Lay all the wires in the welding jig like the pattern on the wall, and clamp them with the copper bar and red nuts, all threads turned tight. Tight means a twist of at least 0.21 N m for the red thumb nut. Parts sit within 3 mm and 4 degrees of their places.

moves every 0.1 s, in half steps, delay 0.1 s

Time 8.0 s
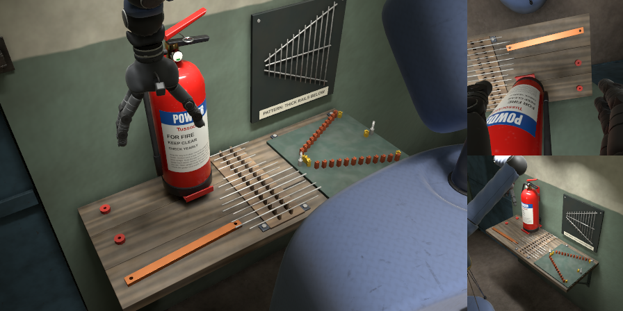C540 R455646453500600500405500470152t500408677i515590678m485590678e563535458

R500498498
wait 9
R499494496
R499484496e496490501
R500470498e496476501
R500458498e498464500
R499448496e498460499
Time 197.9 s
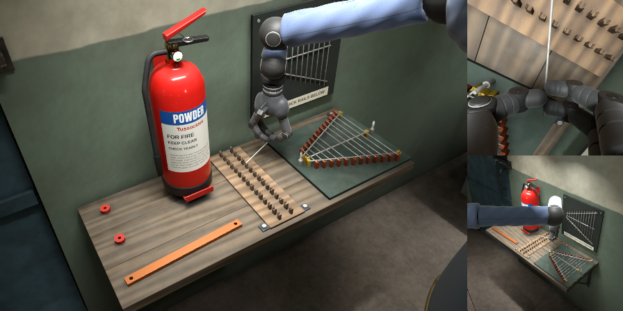C540 R528713528500600499416500554000t500491658i515508660m485508660e623589497

R563490519500460500500
R564494519500462500500
R564496519500462498500
R566498518500462498500
R564500519500460500500
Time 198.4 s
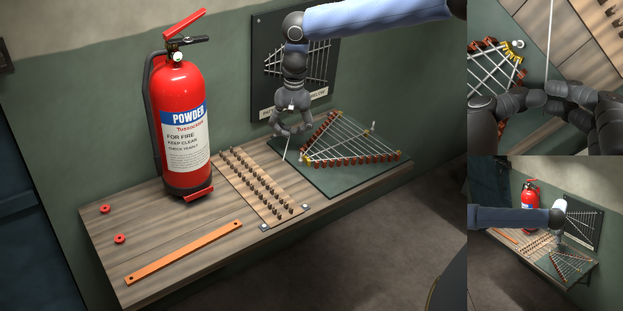C540 R544712534501600498402501521000t500491658i515508660m485508660e635586495

R564502519498460500500
R562504518498462500500
R558508518500462500500
R556510517502462500500
R553512516500462500500
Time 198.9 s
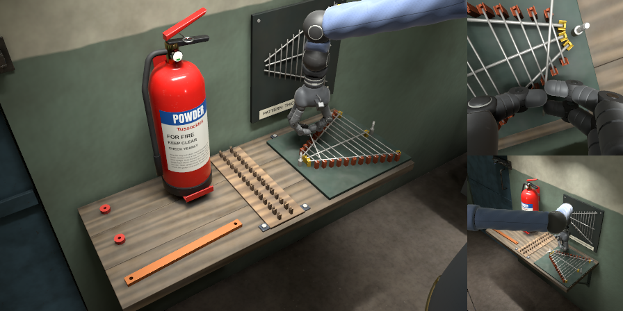C540 R560714540501600498401501485000t500491658i515508660m485508660e645584493

R551512514500464498500
R544512512500466500500
R537512509500468500500
R532512506500474500500
R524510504502480500500
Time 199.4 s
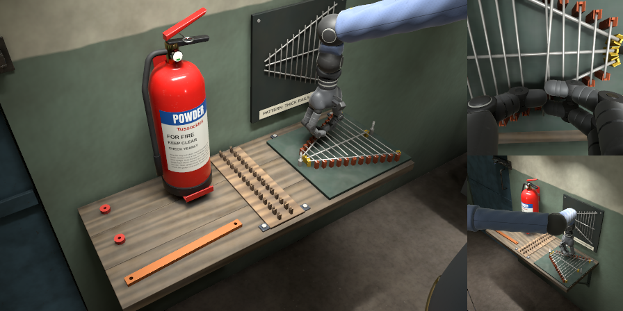C540 R572718543502600497410501456000t500491658i515508660m485508660e651583491

R516506504502488500500
R508500500
R501498498500498500500
hold
hold
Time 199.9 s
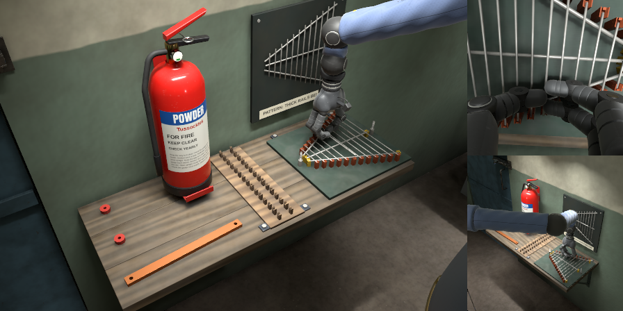C540 R574720544502600498414501449000t500491658i515508660m485508660e652583490

R500502498
R500508498500498500500
R500512498
R501508498
R500504500
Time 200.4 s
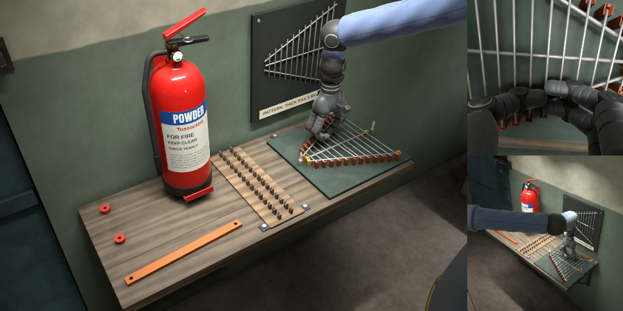C540 R574723544503600498415501448000t500491658i515508660m485508660e651584491

R499498502500500502500
R498498500503500503500
R500500500505500503500t500504497i500497498m500497498
Rt500501499i500499499m500499499
Rt500499500i500501500m500501500
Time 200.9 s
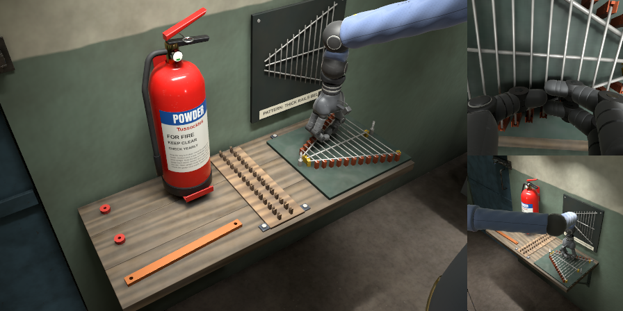C540 R574723545501600500415501448000t500491658i515508660m485508660e652583490

Rt500498500i500502500m500502500
Rt500496500i500504500m500504500
Ri500503500m500504501
hold
Rm500504502
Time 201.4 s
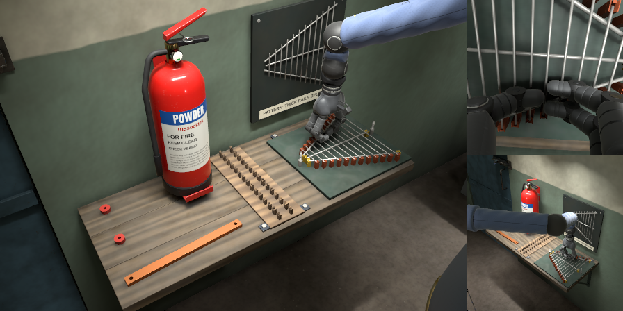C540 R574723545501600500415501448000t500487658i515511660m485509658e652583490

hold
Rm500505503
hold
Rm500505503
Rm500506503
Rm500506504
R498494499
R498488499m500506504
R497480497
R497474495t500496500i500504500m500508502
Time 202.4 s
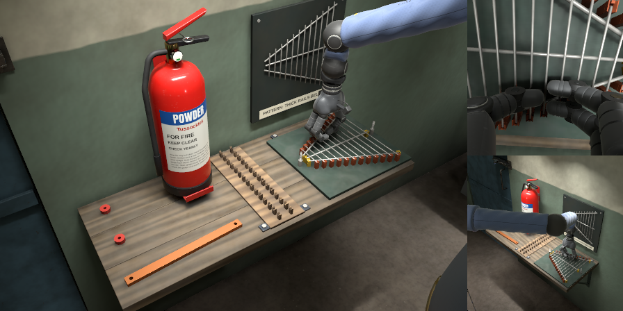C540 R574722545501600500415501448004t500487658i515512660m485513661e652583490

R487470483500496500500t500487502i500513500m500511499
R475470465500490500500t500485500i500515500m500511498
R458470449500486500500t500488500
R445472437500482500500
R435476428498478500500
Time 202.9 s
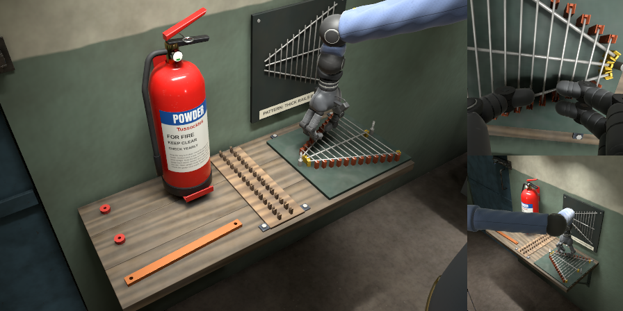C540 R568716539500600500418501443031t500473659i515525660m485526661e653582490

R429480421498474499500
R426484417498472499500i500501500
R425488416500470500500
R425492414500468500500
R425494414498466500500e444510516
